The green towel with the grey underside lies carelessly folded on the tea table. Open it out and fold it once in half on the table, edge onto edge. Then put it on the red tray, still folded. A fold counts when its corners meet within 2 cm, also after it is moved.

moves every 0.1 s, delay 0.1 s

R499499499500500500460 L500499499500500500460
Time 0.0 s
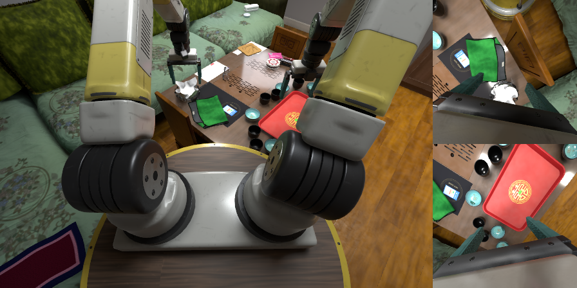C555 R583639410500600500600500502110e571506351 L466649446500600500400500498110e459528375

R496499500500500500460 L500499499500504500460
R490500501500499500460 L500500500500509500460
R483501502500498500460 L501500501500515500460
R478501503500498500460 L501499502500521500460
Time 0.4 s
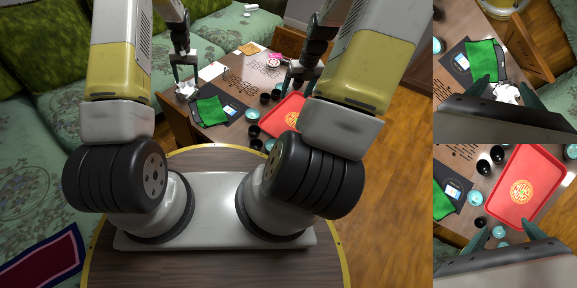C555 R580639411500600500600500503074e571506351 L466649446500600500400500508070e458528375

R474501504500498500469 L502499503500526500466
R470502504500497500500 L502499503500530500500
R467502505500497500500 L503499503500533500500
R467501505501497500500 L502499504501533500500
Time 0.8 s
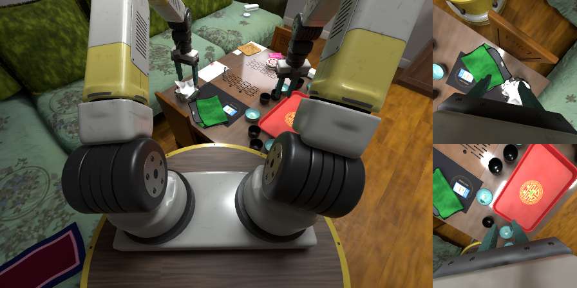C555 R568641413500600500600500506036e565506354 L467649448500600499412500548070e456530376

R467501505501497500500 L502499504500532499500
R467502505500497500500 L502500503500532500500
R467503506500497500500 L502500503500533500500
R467503506500497500500 L503499503500533500500
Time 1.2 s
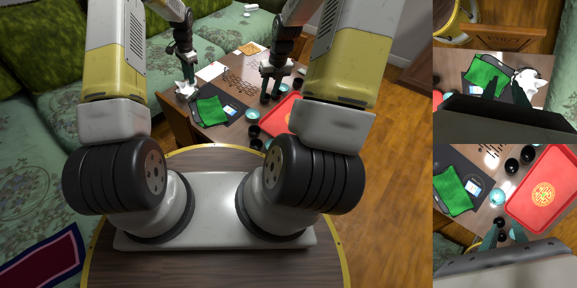C555 R554642416500600500599500511036e558507357 L468649450500600500446500584036e452533377

R467503505500497500500 L502501503500532500500
R466506505500497500500 L503504503501532500500
R465510506500497500500 L503507504501533500500
R463513506500497501500 L504510504500533500500
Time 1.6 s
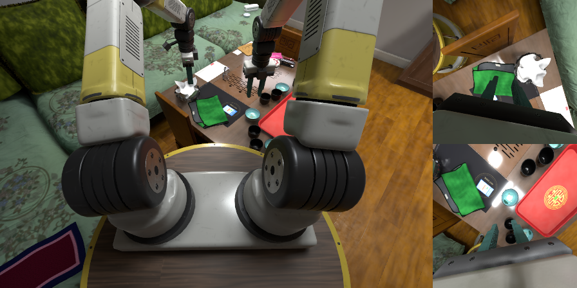C555 R539644418500600500599500516036e550509361 L469650452500600500492500600036e449536378

R460518506501497501500 L504514504500532500500
R458523507501497500500 L503518505500531500500
R458526507500498500500 L504522505500530500500
R459528507500498500500 L504524505500529500500
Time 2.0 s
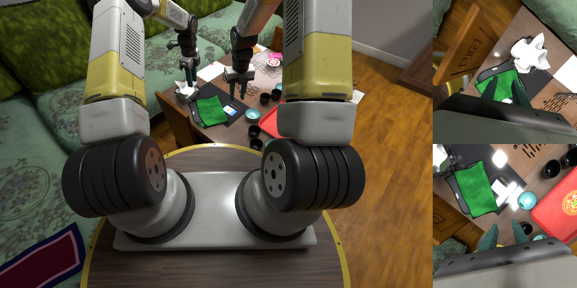C555 R521653422500600500598500520036e540515367 L471657454500600500540500592036e448544381

R460529507501497500500 L503525504501527500500
R460530506501497500500 L503525504501527499500
R460530506500498500500 L504525504500527500500
R460530507500498501500 L504526504500526500500
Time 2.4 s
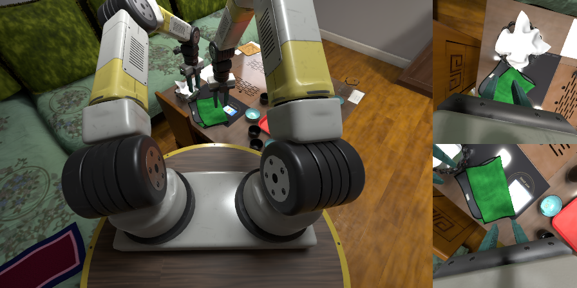C555 R504667425501600500597499523036e527527374 L473669456500600500574500567036e447555384

R463528506501498501500 L504524504501525500500
R467525505501498500500 L503521504501522500500
R474520504500498500500 L503517502500518500500
R480515503 L502513501500514500500
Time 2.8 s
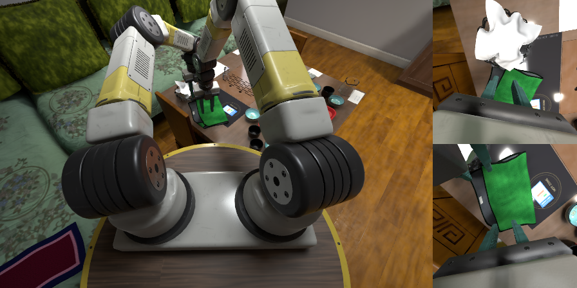C555 R488679428501600500596500526036e515540378 L474679458500600500593500537036e449566386

R488508502 L502507501501508500500
L501502500501503500500
R500500499
hold
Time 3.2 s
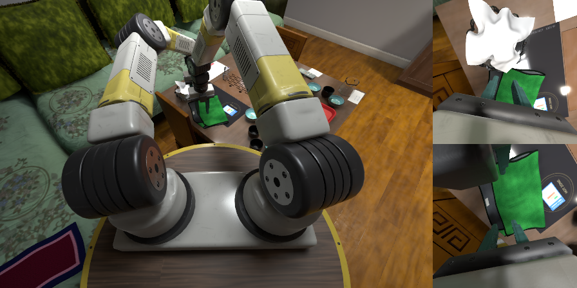C555 R483682429500600499596500527036e511546379 L475682459500600500596500527036e449570386

R501499499
hold
hold
R502498499 L500498498
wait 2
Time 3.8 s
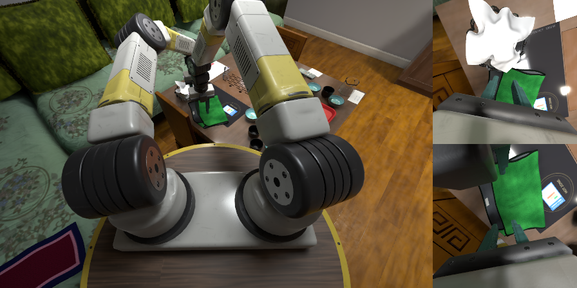C555 R484682428500600500596500527036e512546379 L475682459500600500596500527036e449570386

L501499498
hold
R500501499 L500500499
R500510499 L500509499
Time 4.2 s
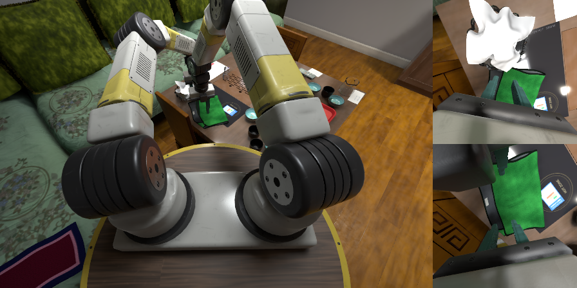C555 R484682429500600500596500527036e512545379 L475682459500600500596500527036e449569386

R500519499 L500519499
R500524499 L500525499
R499524499 L500524499
R500520499 L500519499
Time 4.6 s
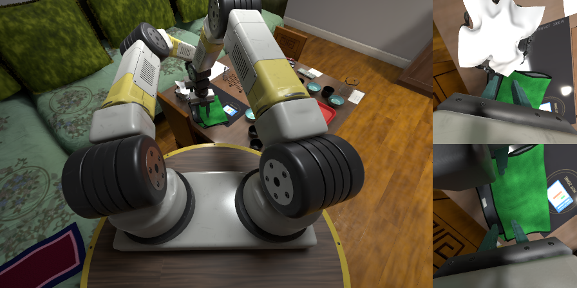C555 R484690428500600499596500527036e511551381 L474691459500600500596500527036e450576386

R500513499 L500513499
R500506499 L500506498
hold
hold
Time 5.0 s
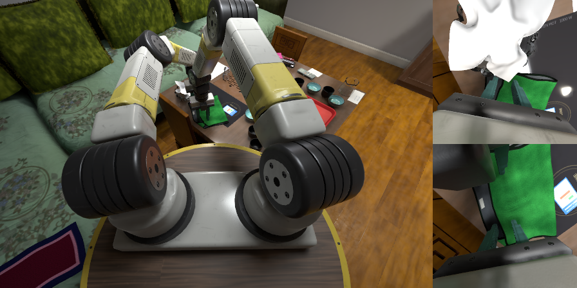C555 R483695429500600500596500527036e510557382 L474695459501600500596499527036e451581387

hold
R500500499 L500500498
R500498499 L500499499
L500499499
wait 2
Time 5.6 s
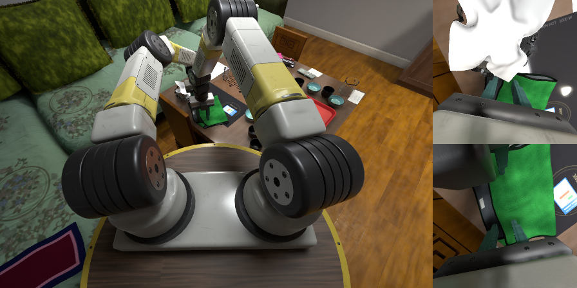C555 R483695429500600500596500527036e510556382 L474695459501600500596499527036e451581387

R500499499501499500497 L500499498500500501497
hold
R500500499500500500500
L500500499500500500500
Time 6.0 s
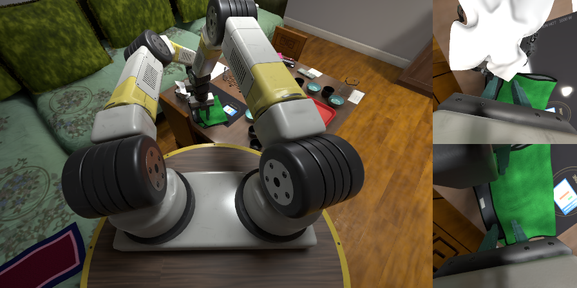C555 R483695429501600500596499528034e509556382 L474695459500600500596500527036e452580387

R500500499500500501497 L500500499500500500497
L500500498500500500497
R501499499500500500497
L500500498500500500497
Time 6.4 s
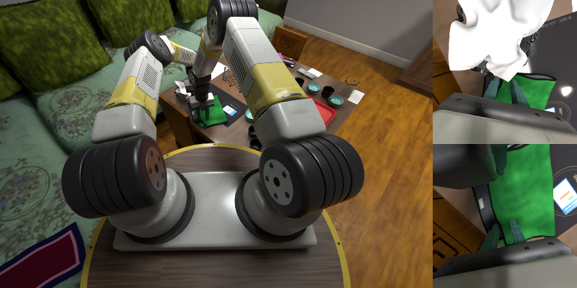C555 R483695429500600500596500528027e510556382 L474695459500600500596500527030e451580387

R500500499500500500497
L500499499500500501497
R500500499500500500497
L500500498500500500497
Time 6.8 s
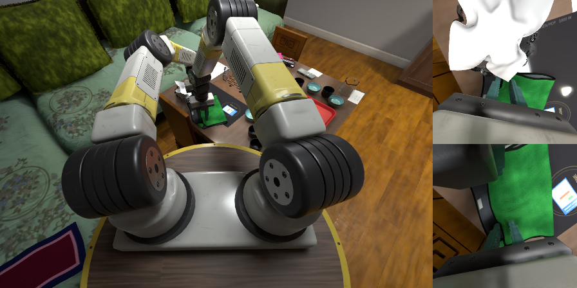C555 R483695428500600500596500528021e509556382 L474695459500600500596500527024e451580387

R500499499500500501497
L499500498500500500497
R501500499500500500497
L500499499500500501497
